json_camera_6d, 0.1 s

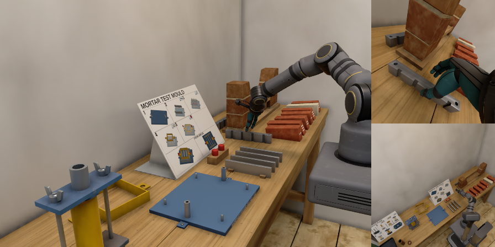R 291 18 1457, -23 88 41, 47 -27 84, 45, tips 12 10 105, 18 68 105, 3 68 105. Base. Camera 508, -4 -96 -29
{"arm": {"position": [0.291, 0.018, 1.457], "rotation": [-0.852, -0.390, 0.349, 0.467, -0.268, 0.843], "gripper": 0.045, "thumb": [0.012, 0.010, 0.105], "index": [0.018, 0.068, 0.105], "middle": [0.003, 0.068, 0.105]}, "base": [0.000, 0.000, 0.000]}

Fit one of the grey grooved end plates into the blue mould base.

{"arm": {"position": [0.292, 0.025, 1.459], "rotation": [-0.852, -0.390, 0.349, 0.467, -0.268, 0.843], "gripper": 0.045, "thumb": [0.013, 0.011, 0.104], "index": [0.018, 0.068, 0.105], "middle": [0.003, 0.068, 0.105]}, "base": [0.000, 0.000, 0.000]}
